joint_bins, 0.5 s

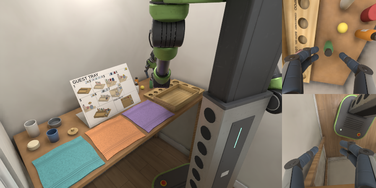R joints 9 -51 133 -38 -65 -108, 168 -297 -13, 0 0 -100, -34 94 0, 55, tips 0 -37 146, 12 36 147, -12 36 147. L joints -25 30 78 -32 -83 -128, 645 16 97, 0 0 -100, 87 49 0, 53, tips 0 35 146, 12 -34 146, -12 -34 147. Torso joints 638. Base. Camera -519 574 677, 81 -32 -50, -38 -93 -2

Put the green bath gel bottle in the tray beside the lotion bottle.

128 128 128 128 128 128 112 128 128 128 128 128 128 128 128 128 128 125 115 126 142 137 107 128 128 128 128 128 128 128 128 128 128 128 128 128
